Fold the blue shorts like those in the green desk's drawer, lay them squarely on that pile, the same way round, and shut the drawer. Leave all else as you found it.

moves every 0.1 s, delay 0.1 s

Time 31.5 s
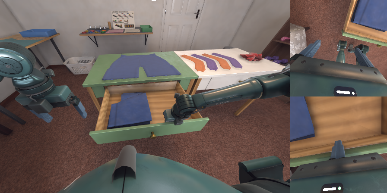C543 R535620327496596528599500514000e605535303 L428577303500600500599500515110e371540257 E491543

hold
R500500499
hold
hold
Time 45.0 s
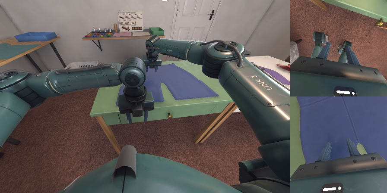C543 R511583404500590543600501498050e555530321 L493587306500600500599500515050e418542300 E491543

B558525500
B553523501
B548521501
B542518500
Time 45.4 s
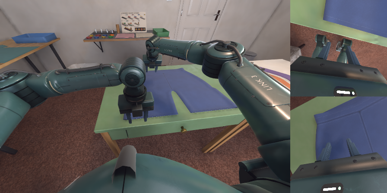C543 R511583404500590543600501498050e555530320 L493587306500600500599500515050e418542300 E491543

B535515500
B527512500
B520508500
B512505500
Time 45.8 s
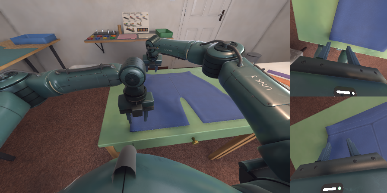C543 R511583404500590543600501498050e555530320 L493587306500600499599500515050e418542300 E491543

hold
hold
hold
hold
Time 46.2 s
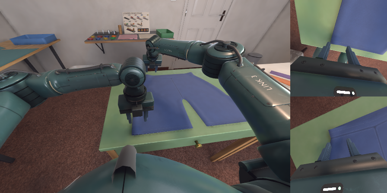C543 R510583404500590543600501498050e555530321 L493587306500600500599500515050e418542300 E491543

hold
R500501500 L500501500
R499506502 L501506500500501500500
R498513503 L501512499500502500500
R497518504 L501516499500503500500
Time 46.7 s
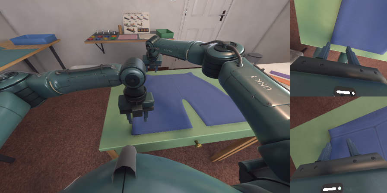C543 R510584405500590544600501498050e555530321 L493588306500600500599500515050e418542300 E491543

R497519505499500499500 L501517499500504500500
R497520505 L502519499500504500500
R497520505 L502518499500504500500
R498518505 L502517499500503500500
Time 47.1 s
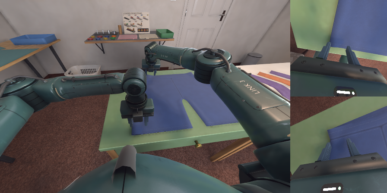C543 R509592407501591542600500498050e550535321 L494595306500600500600500510050e419546300 E491543

R498515504 L501514499500503500500
R499509502500501500500 L500509499
L500503500
hold
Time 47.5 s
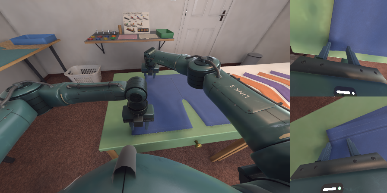C543 R508598408501591542600500497050e545540321 L494601305500600500600500506050e419549300 E491543

R500499500
hold
L500501500
L500502500
L500503500
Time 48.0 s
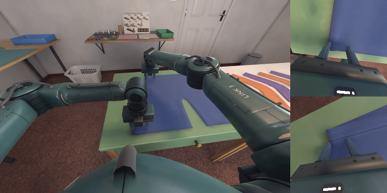C543 R508598408501591542600500497050e545540321 L494601305500600500600500506050e419549300 E491543

L500503500
L500504500
L500503500
L500503500
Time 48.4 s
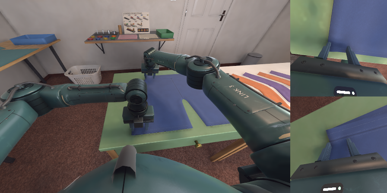C543 R508598408501591542600500497050e545540321 L494602305500600500600500506050e419550300 E491543

L500503500
L500504500
L500503500
L500503500
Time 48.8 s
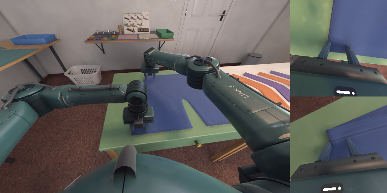C543 R508598408501591542600500497050e545540321 L494604305500600500600500506050e419551300 E491543

L500503500500500500494
L500504500
L500504500
hold
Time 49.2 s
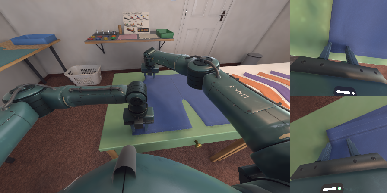C543 R508598408501591542600500497050e545540321 L494604306501600500600499506044e419551300 E491543

L499503500500500501494
hold
L499503499500500501495
hold
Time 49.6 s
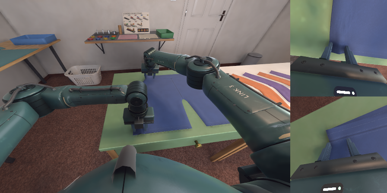C543 R508598408501591542600500497050e545540321 L494604306500600500600500506036e419551300 E491543

L499503499500500500494
hold
L499503500499500501494
hold
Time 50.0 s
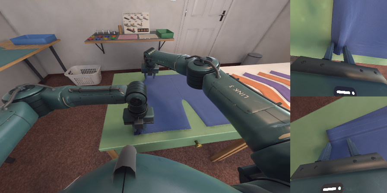C543 R508598408501591542600500497050e545540321 L494604306501600501600499506026e419551300 E491543

L499503499500500501494
hold
L499503499500500500495
hold
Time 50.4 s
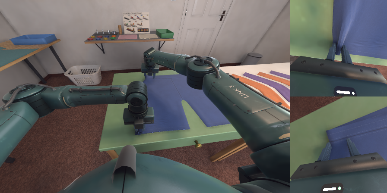C543 R508598408501591542600500497050e545540321 L494604306501600501600499506016e419551300 E491543

L499504499499500501494
hold
L498503499499500501494
hold
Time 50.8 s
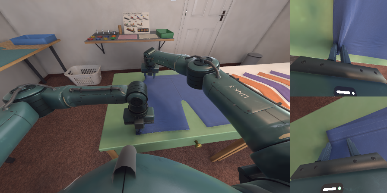C543 R508598408501591542600500497050e545540321 L494604306501600500600499506012e419551300 E491543

L498503499500500501494
L499503499500500501494
L499504499500500501494
hold
L499503499
